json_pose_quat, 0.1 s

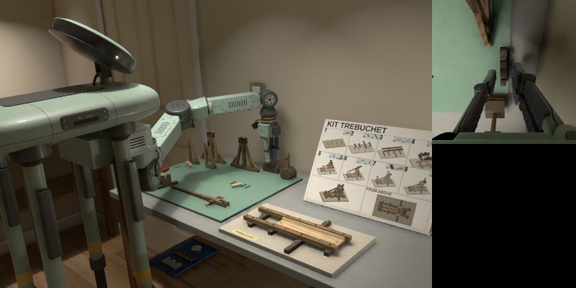R 841 -31 896, 0 0 -100, 100 1 0, 26. Base. Camera -460 -1110 1454, 65 71 -28, 71 -69 -8
{"arm": {"position": [0.841, -0.031, 0.896], "rotation": [0.000, 0.705, 0.709, 0.000], "gripper": 0.026}, "base": [0.000, 0.000, 0.000]}

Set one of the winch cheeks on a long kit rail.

{"arm": {"position": [0.841, -0.032, 0.869], "rotation": [0.001, 0.705, 0.709, -0.001]}}
